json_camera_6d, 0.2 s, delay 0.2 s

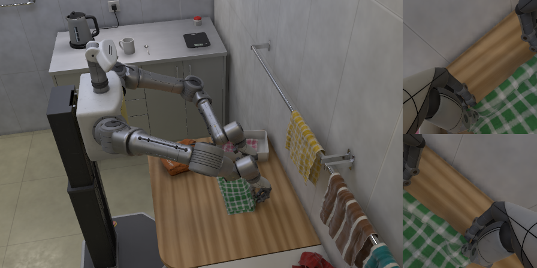R 240 282 1761, -21 78 58, 94 1 34, 0, tips 18 48 133, 25 63 135, 7 61 135, -11 59 130. L 208 169 1900, -22 78 58, -97 -12 -21, 0, tips 18 -47 132, 26 -61 135, 7 -60 134, -12 -54 130. Base. Camera 1400, -3 -77 -63
{"right": {"position": [0.240, 0.282, 1.761], "rotation": [-0.259, -0.622, 0.739, 0.942, 0.007, 0.336], "gripper": 0.000, "thumb": [0.018, 0.048, 0.133], "index": [0.025, 0.063, 0.135], "middle": [0.007, 0.061, 0.135], "ring": [-0.011, 0.059, 0.130]}, "left": {"position": [0.208, 0.169, 1.900], "rotation": [0.093, 0.613, -0.785, -0.971, -0.117, -0.207], "gripper": 0.000, "thumb": [0.018, -0.047, 0.132], "index": [0.026, -0.061, 0.135], "middle": [0.007, -0.060, 0.134], "ring": [-0.012, -0.054, 0.130]}, "base": [0.000, 0.000, 0.000]}

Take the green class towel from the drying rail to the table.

{"right": {"position": [0.260, 0.298, 1.779], "rotation": [-0.258, -0.622, 0.739, 0.928, 0.054, 0.370], "gripper": 0.000, "thumb": [0.020, 0.070, 0.122], "index": [0.023, 0.047, 0.129], "middle": [0.006, 0.054, 0.131], "ring": [-0.011, 0.060, 0.130]}, "left": {"position": [0.228, 0.185, 1.918], "rotation": [0.093, 0.604, -0.791, -0.957, -0.164, -0.238], "gripper": 0.000, "thumb": [0.020, -0.069, 0.122], "index": [0.022, -0.047, 0.129], "middle": [0.006, -0.054, 0.131], "ring": [-0.012, -0.053, 0.130]}, "base": [0.000, 0.000, 0.000]}
